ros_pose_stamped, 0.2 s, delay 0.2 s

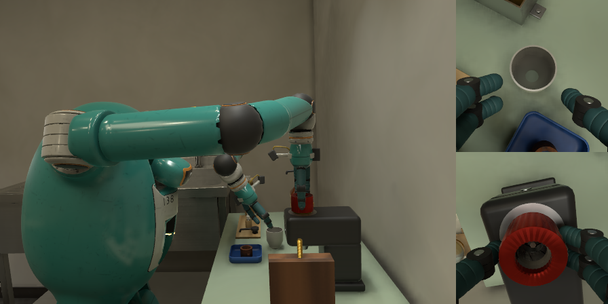R 486 -3 222, -1 1 -100, 14 99 1, 46, tips 0 -32 145, 12 31 147, -12 31 146. L 384 205 98, 47 23 -85, 45 -89 0, 53, tips 0 36 145, 12 -34 146, -12 -35 147. Base. Camera 394 -867 460, -10 99 -12, 99 10 -6
right_pose: {position: {x: 0.4863, y: -0.0032, z: 0.2223}, orientation: {x: -0.068, y: -0.998, z: -0.004, w: 0.004}}
right_gripper: {position: 0.0465}
right_thumb: {thumb_x: 0.0000, thumb_y: -0.0322, thumb_z: 0.1448}
right_index: {index_x: 0.0115, index_y: 0.0314, index_z: 0.1465}
right_middle: {middle_x: -0.0115, middle_y: 0.0315, middle_z: 0.1463}
left_pose: {position: {x: 0.3843, y: 0.2047, z: 0.0981}, orientation: {x: -0.936, y: -0.225, z: -0.263, w: 0.061}}
left_gripper: {position: 0.0530}
left_thumb: {thumb_x: 0.0000, thumb_y: 0.0356, thumb_z: 0.1451}
left_index: {index_x: 0.0115, index_y: -0.0342, index_z: 0.1463}
left_middle: {middle_x: -0.0115, middle_y: -0.0347, middle_z: 0.1466}
base: {forward: 0.0000, left: 0.0000, turn_left: 0.000}

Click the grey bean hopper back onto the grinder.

right_pose: {position: {x: 0.4865, y: -0.0023, z: 0.2229}, orientation: {x: 0.108, y: -0.994, z: -0.003, w: 0.000}}
right_gripper: {position: 0.0548}
right_thumb: {thumb_x: 0.0000, thumb_y: -0.0370, thumb_z: 0.1451}
right_index: {index_x: 0.0115, index_y: 0.0362, index_z: 0.1468}
right_middle: {middle_x: -0.0115, middle_y: 0.0362, middle_z: 0.1465}
left_pose: {position: {x: 0.3843, y: 0.2050, z: 0.0981}, orientation: {x: -0.936, y: -0.225, z: -0.263, w: 0.061}}
left_gripper: {position: 0.0535}
left_thumb: {thumb_x: 0.0000, thumb_y: 0.0358, thumb_z: 0.1452}
left_index: {index_x: 0.0115, index_y: -0.0343, index_z: 0.1462}
left_middle: {middle_x: -0.0115, middle_y: -0.0353, middle_z: 0.1470}
base: {forward: -0.0001, left: -0.0001, turn_left: 0.000}
